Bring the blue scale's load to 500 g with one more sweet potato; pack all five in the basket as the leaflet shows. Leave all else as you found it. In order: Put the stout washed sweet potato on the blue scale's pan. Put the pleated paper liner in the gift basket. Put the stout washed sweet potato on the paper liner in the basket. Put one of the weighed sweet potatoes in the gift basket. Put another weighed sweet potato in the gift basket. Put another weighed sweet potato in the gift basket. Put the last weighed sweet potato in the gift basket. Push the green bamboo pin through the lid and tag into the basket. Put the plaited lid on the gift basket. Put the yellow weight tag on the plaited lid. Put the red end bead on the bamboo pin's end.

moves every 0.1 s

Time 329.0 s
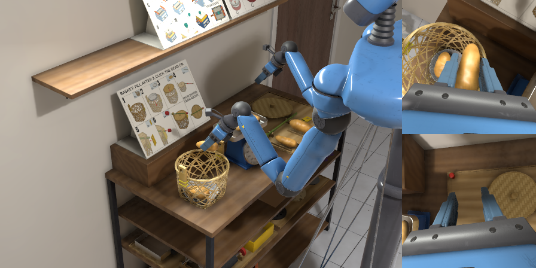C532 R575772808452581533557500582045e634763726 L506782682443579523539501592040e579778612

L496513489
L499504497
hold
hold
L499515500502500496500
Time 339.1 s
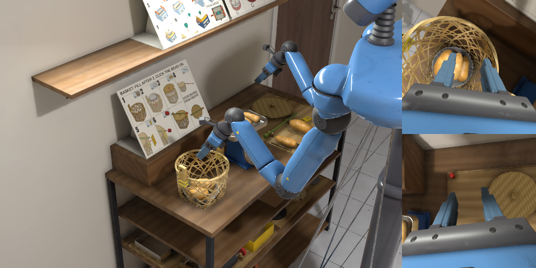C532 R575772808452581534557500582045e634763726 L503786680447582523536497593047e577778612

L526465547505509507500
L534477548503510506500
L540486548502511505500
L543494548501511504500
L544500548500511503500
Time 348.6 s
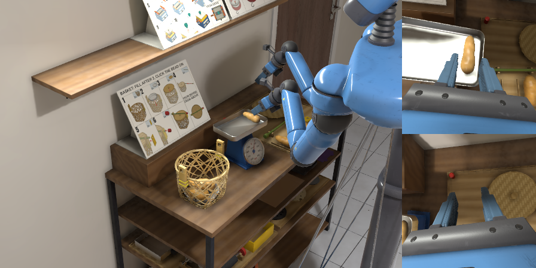C532 R575772808452581534557500582045e634763726 L565780747455573551575500566040e595765641

L488518513495498495500
L489520513496499496500
L490519511
L491517509500500499500
L494513506
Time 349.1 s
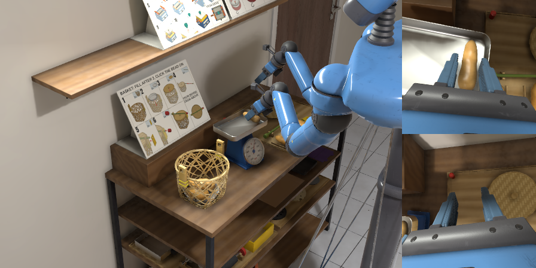C532 R575772808452581534557500582045e634763726 L559791753458578547574500567040e592759647

L497507504
L498503502500500500481
hold
hold
hold
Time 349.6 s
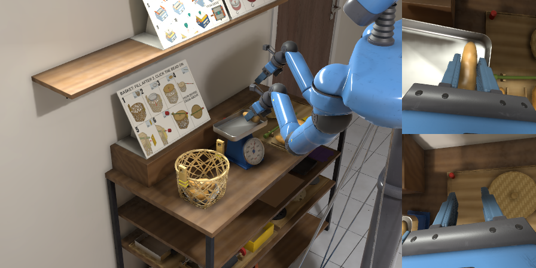C532 R575772808452581534557500582045e634763726 L558792754458578547574500567032e591758648

hold
hold
L500492498500500500490
L499477497
L493469489500498501500
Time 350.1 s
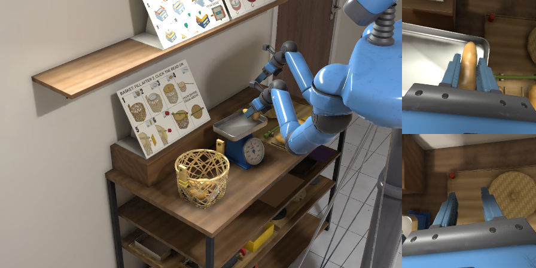C532 R575772808452581533557500582045e634763726 L558785753458578547574500567032e591758648

L484469477500496502500
L476475464501494502500
L469480454501493502500
L464486447500492502500
L463490445499492502500
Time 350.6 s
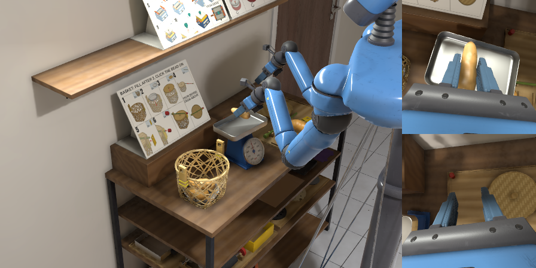C532 R575772808452581533557500582045e634763726 L543775733451576543567501575032e587766638

L463493445499492501500
L464494445499491501500
L464496445498491501500
L464498445498491500500
L463503445499491499500
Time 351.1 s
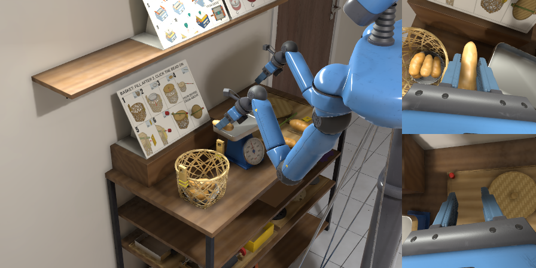C532 R575772808452581533557500582045e634763726 L520772701443576532553503585032e581774624

L463510445500490500500
L465518448501489501500
L469526452502489501500
L474527461502490501500
L481523472502492501500
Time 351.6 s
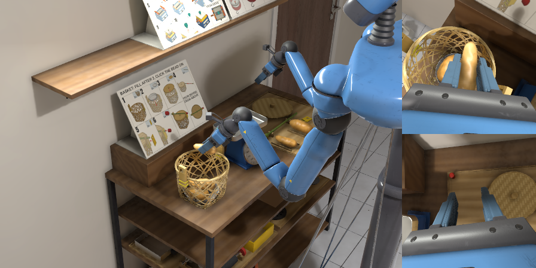C532 R575772808452581534557500582045e634763726 L503783677438575524537501593032e581779608

L489515483
L496506494501498501500
hold
L501499500500500500500
hold
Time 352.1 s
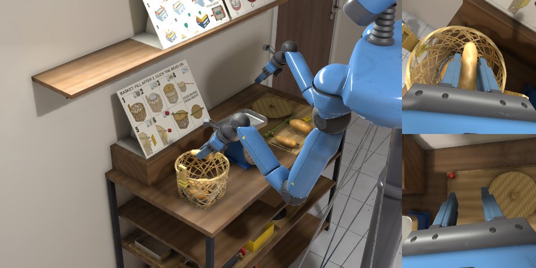C532 R575772808452581534557500582045e634763726 L500787673437574522533500594032e582780605

L500507499497500498500
L500523499492500494500
L500537498487499490500
L500545497483498487500
L501542497485499488500
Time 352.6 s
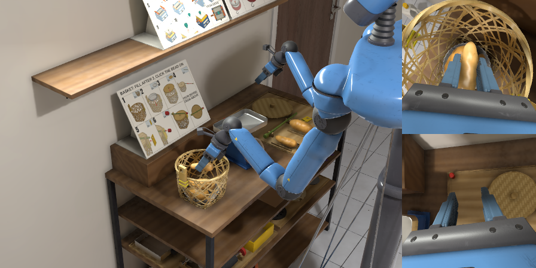C532 R575772808452581534557500582045e634763726 L500804672449586503532516593032e578778610

L501530498490499493500
L501517498495499497500
L502508499
L501504500500500500511
hold
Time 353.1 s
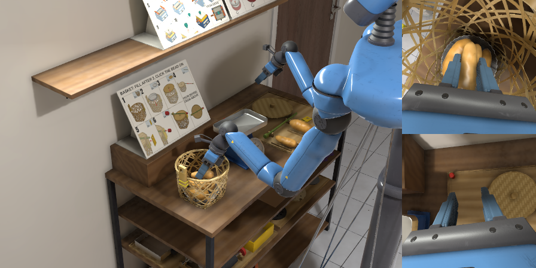C532 R575772808452581534557500582045e634763726 L500812672453588497532521592032e576777612

hold
L500499500
hold
hold
hold
hold
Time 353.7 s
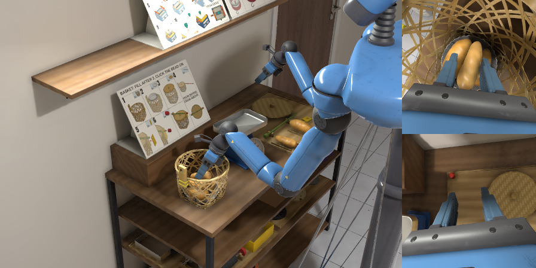C532 R575772808452581534557500582045e634763726 L500812672453588497532521592043e576777612

L500482500
L500463500
L501450500501500500500
L502447501503497500500
L508455505510489502500
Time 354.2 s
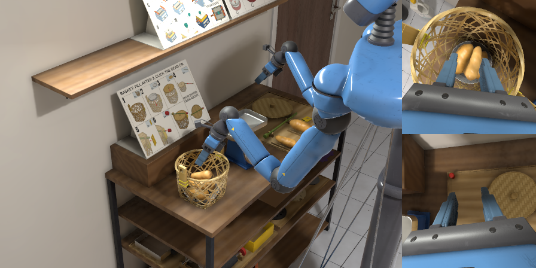C532 R575772808452581534557500582045e634763726 L501795672453588498532520593043e573775616

L515466510518480504493
L522478514525473503500
L525486516530469502500
L526491516532468499500
L526494517533468497500
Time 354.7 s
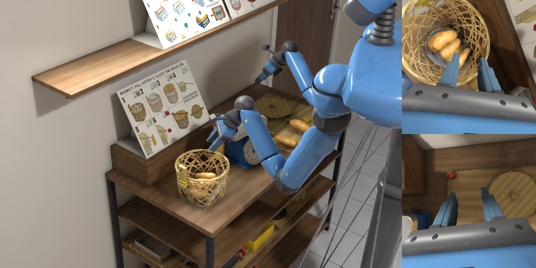C532 R575772808452581534557500582045e634763726 L513780679447584515481471594036e579777615

L526497517533468494500
L527499517533468491500
L527499518532468488500
L527500518531468486500
L527501518531469484500
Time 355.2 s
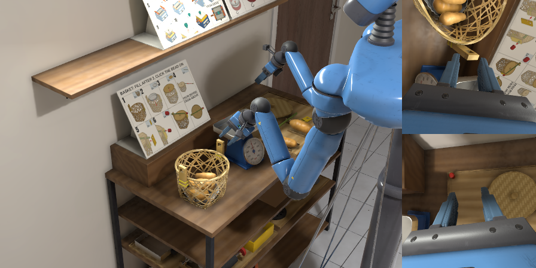C532 R575772808452581534557500582045e634763726 L526779687448580531432440542036e586780611

L527502518530469482500
L526503518529469480500
L526504518528470478500
L525503518527470476500
L525503519526469474500
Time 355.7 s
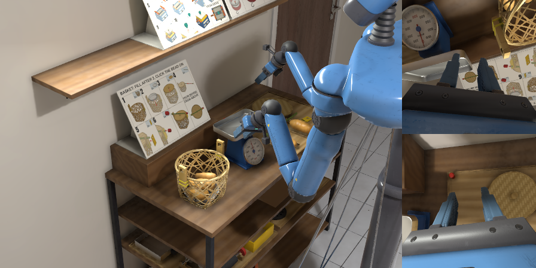C532 R575772808452581534557500582045e634763726 L543780698457577547412477459036e590781608

L525504519524469473500
L525503519523470472500
L525503520522470471500
L524504519520470470500
L524504519519470469500
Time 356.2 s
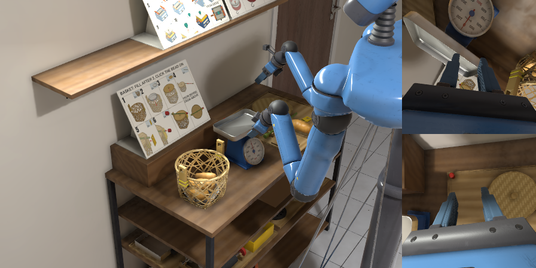C532 R575772808452581534557500582045e634763726 L557783709469576557456542421036e592781609

L524504520518470468500
L523504520516470466500
L523504519515471466500
L523504519513471466500
L522504518511472466500
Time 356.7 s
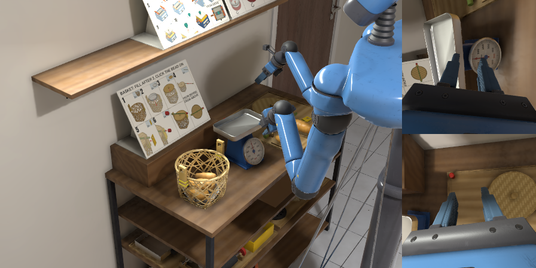C532 R575772808452581534557500582045e634763726 L571785719483575565539565435036e593780612

L518503515509477472500
L513502511506483480500
L507501505503491489500
L502500501
hold
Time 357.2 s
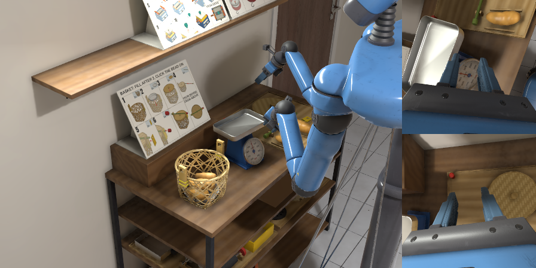C532 R575772808452581534557500582045e634763726 L577786724490573567573552455036e593779614

hold
hold
B500499499
B503491494
B508477484
B512463474
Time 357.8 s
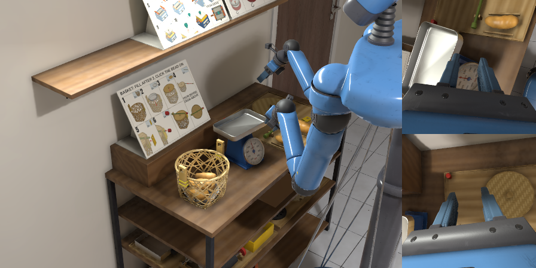C532 R580771812453581535559499581045e638763730 L580786728492573568572552454036e595779620

B514456469
B514456469
B512464474
B507478485
hold
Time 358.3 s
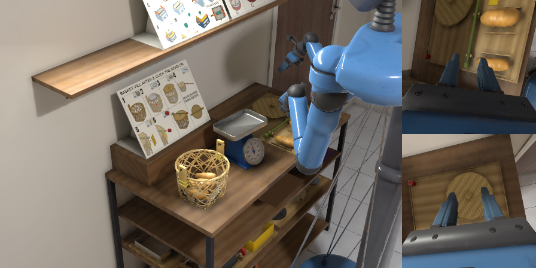C532 R609774843456581538566501575045e656763752 L600787759498574567566551446036e602779646

hold
hold
hold
hold
hold
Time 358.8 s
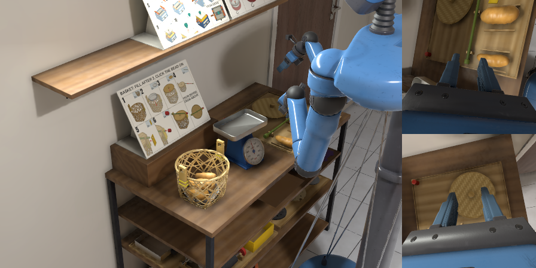C532 R606772838456581539566499575045e655763750 L598786755498573568567552447036e602779644

hold
hold
hold
hold
R500501500 L500501500
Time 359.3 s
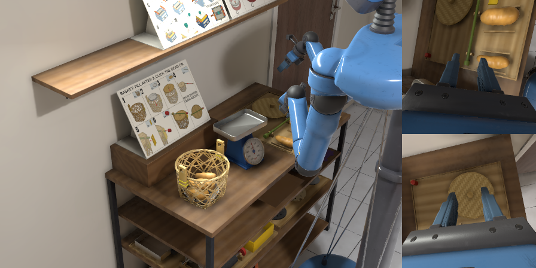C532 R607772839456581539566500575045e656763751 L598786756498573568567552446036e602779645

R501508502e500507500 L501507502e500507500
R501516501e500516500 L501515501e500516501
R500522500e500521500 L500521500e500521500
R499524499e501522499 L499525500e500521498
R500523499e501521498 L500525499e500521498
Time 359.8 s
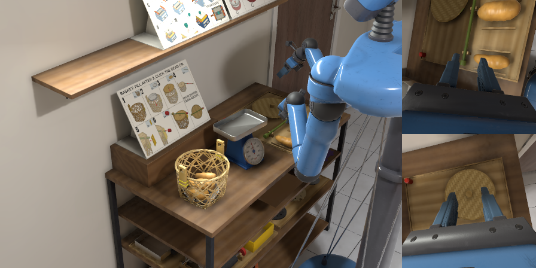C532 R607782840456581539566500575045e656772750 L599796756498573568567552446036e602787644

R500520500e500520500 L500520499e500520499
R500519500e500520500 L500518500e500520500
R500517500e500519501 L500516501e500519502
R500510500e499515502 L500510500e500516503
hold
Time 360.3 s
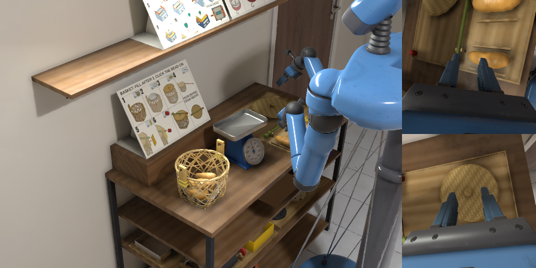C532 R607791840456581539566500575045e656782751 L599805756498573568567552446036e602798645

hold
hold
hold
hold
L496506508492498501500
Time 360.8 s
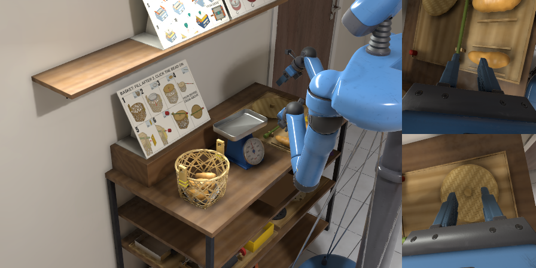C532 R607791840456581539566500575045e656782751 L598805756498573568567552446036e602798645

L491511515483496501500
L487512518478495501500
L484513517475495500500
L481512514476496498500
L479511510478497497500
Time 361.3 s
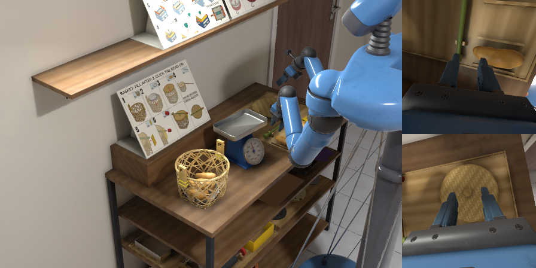C532 R607791840456581539566500575045e656782751 L592812765493592537570531436036e600785671

L479510506481497496500
L480509504483497495500
L482508503485497495500
L486505503488498496500
L492503501493499498500
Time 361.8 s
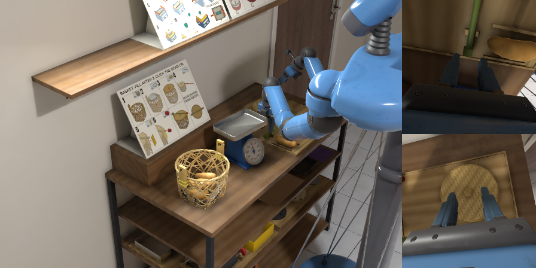C532 R607791840456581539566500575045e656782751 L581817768499600501575501434036e592766689

hold
hold
hold
hold
hold
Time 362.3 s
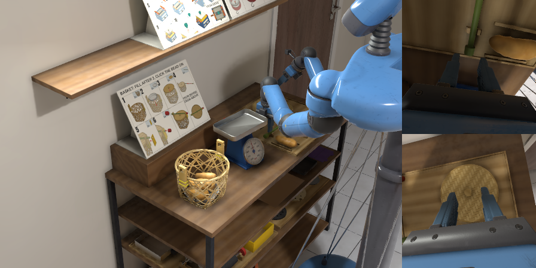C532 R607791840456581539566500575045e656782751 L580817768500600500576500434036e592764690

L501500501
hold
hold
hold
L500512499
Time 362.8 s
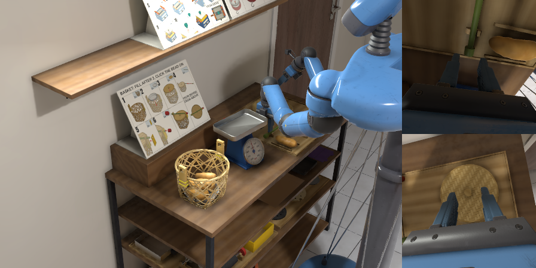C532 R607791840456581539566500575045e656782751 L581818769500600500576500434036e592764690

L500523499
L500526499
L500522500
L500514500
L500506500
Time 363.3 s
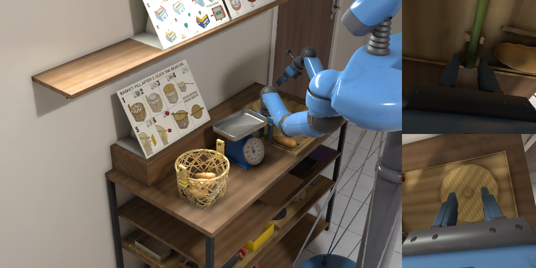C532 R607791840456581539566500575045e656782751 L580829768500600500576500434036e592764690

L500502500
hold
hold
L500499500501500500473
hold
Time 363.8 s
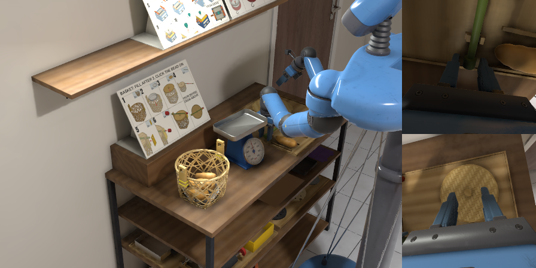C532 R607791840456581539566500575045e656782751 L580830769500600500576500434036e592764689

L500500499
hold
hold
hold
hold
hold
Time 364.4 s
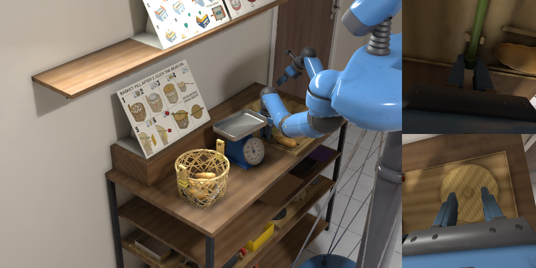C532 R607791840456581539566500575045e656782751 L580830768500600501575500434020e592765689

L500481500500501502490
L500461500501501504500
L499450498504501509500
L497446496507502513500
L493443492509503515500
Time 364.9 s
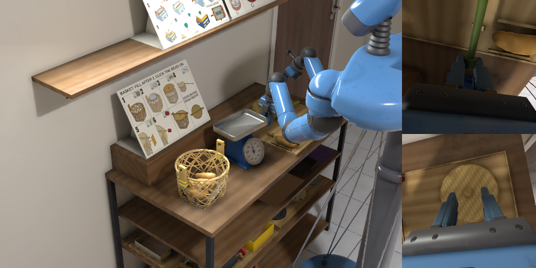C532 R607791840456581539566500575045e656782751 L579806767485598510572518433020e595770686

L489441489511503516500
R500500500 L486442484513503516500
L481446479514503516500
L474458471513501514500
L468470463512500511500
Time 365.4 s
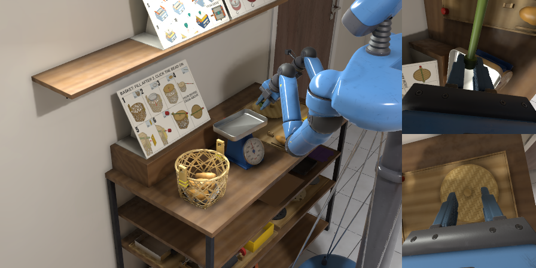C532 R607791840456581539566500575045e656782751 L570780758462586533561550438020e597780676

L464481456510499508500
L461488452507499506500
L460493451505499504500
R500502500 L460496450504498502500
R499513498502500502500 L461497449504498502500
